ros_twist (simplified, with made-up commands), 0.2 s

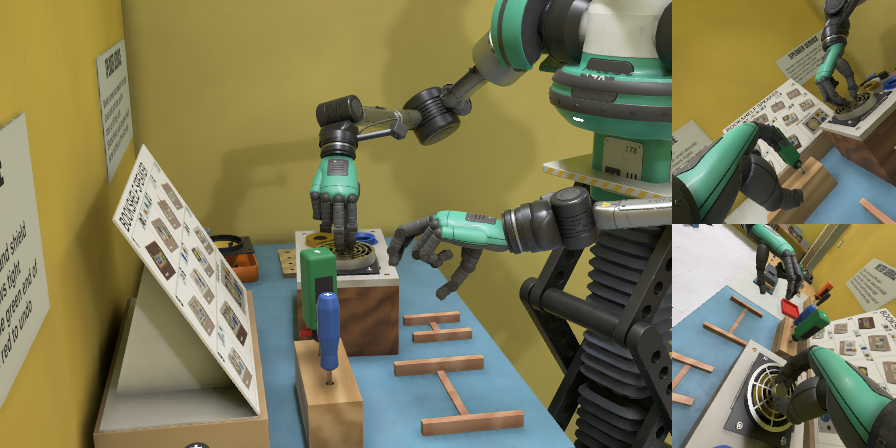R 427 -216 170, 2 1 -100, 57 82 2, 14, tips 15 32 124, 23 60 125, 6 62 125, -10 43 56, -22 42 51. L 451 16 190, 41 -42 -81, -56 58 -59, 65, tips 15 -7 125, 24 -86 126, 6 -87 126, -10 -40 66, -22 -39 60. Base. Camera 1107 858 593, -50 -81 -30, -85 53 -2

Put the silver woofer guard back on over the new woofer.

right_twist: {linear: {x: 0.000, y: 0.001, z: -0.013}, angular: {x: 0.00, y: 0.00, z: 0.00}}
right_gripper: {position: 0.000}
right_thumb: {thumb_x: 0.006, thumb_y: 0.037, thumb_z: -0.017}
right_index: {index_x: -0.001, index_y: -0.016, index_z: -0.002}
right_middle: {middle_x: 0.001, middle_y: -0.016, middle_z: -0.010}
right_ring: {ring_x: 0.000, ring_y: 0.000, ring_z: 0.000}
right_little: {little_x: 0.000, little_y: 0.000, little_z: 0.000}
left_twist: {linear: {x: 0.000, y: 0.000, z: 0.000}, angular: {x: 0.00, y: 0.00, z: 0.00}}
left_gripper: {position: 0.065}
left_thumb: {thumb_x: 0.000, thumb_y: 0.000, thumb_z: 0.000}
left_index: {index_x: 0.000, index_y: 0.000, index_z: 0.000}
left_middle: {middle_x: 0.000, middle_y: 0.000, middle_z: 0.000}
left_ring: {ring_x: 0.000, ring_y: 0.000, ring_z: 0.000}
left_little: {little_x: 0.000, little_y: 0.000, little_z: 0.000}
cmd_vel: {linear: {x: 0.000, y: 0.000}, angular: {z: 0.00}}
